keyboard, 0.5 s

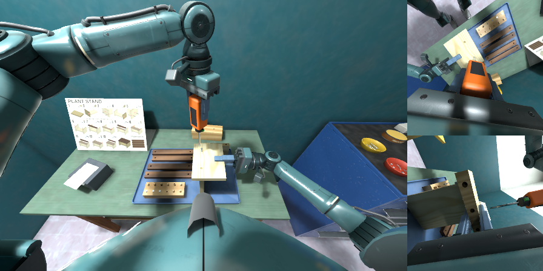R 53 445 304, -100 0 1, 0 -100 0, 18. L -16 241 340, 0 100 0, -71 0 70, 42. Base. Head 0 45. Camera 643, 0 71 71, 100 0 0

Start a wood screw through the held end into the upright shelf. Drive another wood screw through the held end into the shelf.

R> x17 L> a99 f19 s52 x10
